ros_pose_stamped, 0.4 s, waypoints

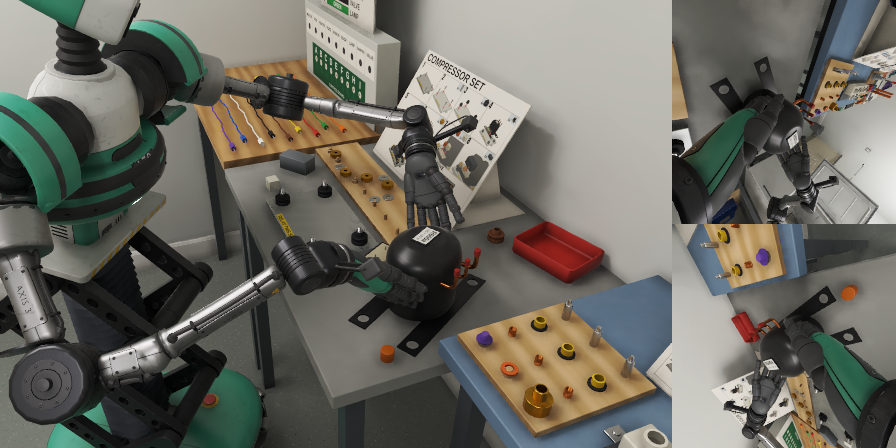R 580 -5 963, 32 94 15, 37 1 -93, 32, tips 55 104 75, 26 143 97, 9 159 95, -19 149 92, -40 123 85. L 606 112 968, -2 -99 16, -35 16 92, 34, tips 55 -104 74, 27 -144 95, 9 -161 91, -21 -149 90, -40 -122 87. Base. Camera 668 -754 1485, -21 81 -55, 97 25 -1
right_pose: {position: {x: 0.5800, y: -0.0053, z: 0.9626}, orientation: {x: -0.654, y: -0.008, z: -0.256, w: 0.712}}
right_gripper: {position: 0.0322}
right_thumb: {thumb_x: 0.0551, thumb_y: 0.1038, thumb_z: 0.0746}
right_index: {index_x: 0.0262, index_y: 0.1432, index_z: 0.0969}
right_middle: {middle_x: 0.0088, middle_y: 0.1587, middle_z: 0.0951}
right_ring: {ring_x: -0.0192, ring_y: 0.1493, ring_z: 0.0915}
right_little: {little_x: -0.0398, little_y: 0.1229, little_z: 0.0852}
left_pose: {position: {x: 0.6063, y: 0.1121, z: 0.9682}, orientation: {x: 0.636, y: -0.123, z: 0.131, w: 0.751}}
left_gripper: {position: 0.0337}
left_thumb: {thumb_x: 0.0553, thumb_y: -0.1037, thumb_z: 0.0740}
left_index: {index_x: 0.0274, index_y: -0.1440, index_z: 0.0953}
left_middle: {middle_x: 0.0092, middle_y: -0.1610, middle_z: 0.0913}
left_ring: {ring_x: -0.0206, ring_y: -0.1486, ring_z: 0.0896}
left_little: {little_x: -0.0396, little_y: -0.1219, little_z: 0.0867}
base: {forward: 0.0000, left: 0.0000, turn_left: 0.000}

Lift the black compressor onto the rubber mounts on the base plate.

right_pose: {position: {x: 0.5791, y: 0.0114, z: 0.9837}, orientation: {x: -0.612, y: -0.015, z: -0.247, w: 0.751}}
right_gripper: {position: 0.0183}
right_thumb: {thumb_x: 0.0551, thumb_y: 0.1043, thumb_z: 0.0747}
right_index: {index_x: 0.0273, index_y: 0.1427, index_z: 0.0975}
right_middle: {middle_x: -0.0041, middle_y: 0.1403, middle_z: 0.1134}
right_ring: {ring_x: -0.0162, ring_y: 0.1341, ring_z: 0.1086}
right_little: {little_x: -0.0399, little_y: 0.1230, little_z: 0.0850}
left_pose: {position: {x: 0.6043, y: 0.0990, z: 0.9850}, orientation: {x: 0.605, y: -0.118, z: 0.115, w: 0.779}}
left_gripper: {position: 0.0185}
left_thumb: {thumb_x: 0.0561, thumb_y: -0.1037, thumb_z: 0.0739}
left_index: {index_x: 0.0266, index_y: -0.1427, index_z: 0.0972}
left_middle: {middle_x: -0.0042, middle_y: -0.1409, middle_z: 0.1136}
left_ring: {ring_x: -0.0211, ring_y: -0.1424, ring_z: 0.0989}
left_little: {little_x: -0.0400, little_y: -0.1239, little_z: 0.0835}
base: {forward: 0.0005, left: 0.0001, turn_left: 0.000}
